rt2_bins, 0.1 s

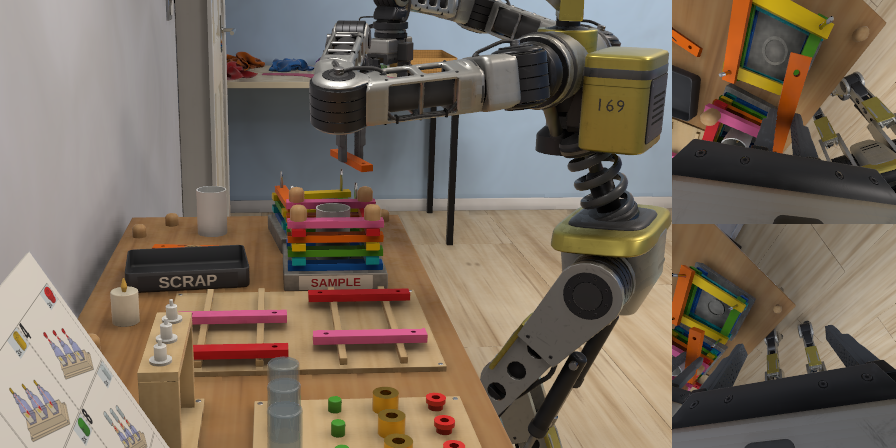R 403 -30 244, 0 0 -100, 0 -100 0, 110. L 368 189 170, -1 0 -100, -63 -77 0, 21. Base. Camera -416 1614 509, 48 -83 -28, -87 -50 1

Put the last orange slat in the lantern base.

0 128 128 128 128 128 128 0 136 116 123 128 128 119 255 128 128 128
